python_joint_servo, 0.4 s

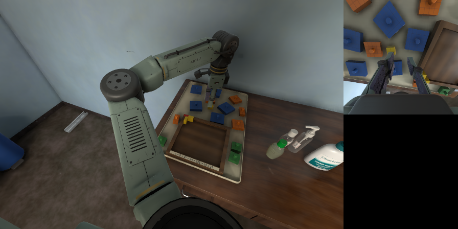R joints -50 100 83 91 -101 -97 37, 763 33 78, -1 0 -100, -98 -19 1, 34. Torso joints 567. Base. Camera 231 27 517, 65 23 -73, 34 -94 0
arm.servo_j([-0.873, 1.752, 1.446, 1.592, -1.764, -1.698, 0.639])
arm.gripper.move(0.034)
torso.move(0.567)
base.move(0.000, 0.000, 0.000)

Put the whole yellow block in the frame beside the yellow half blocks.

arm.servo_j([-0.769, 1.742, 1.467, 1.462, -1.732, -1.695, 0.586])
